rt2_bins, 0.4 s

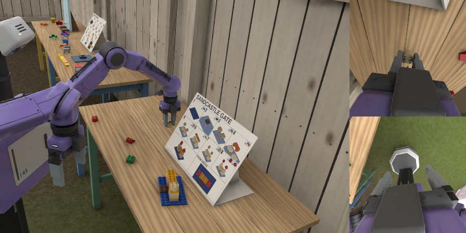R 341 -109 1011, 0 0 -100, 0 -100 0, 94. L 413 614 802, 0 1 -100, -77 -64 -1, 30. Base. Camera 779 -699 1551, -22 86 -46, 96 28 6

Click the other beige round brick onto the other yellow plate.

0 128 128 128 128 128 128 0 126 55 141 128 128 115 200 128 128 128
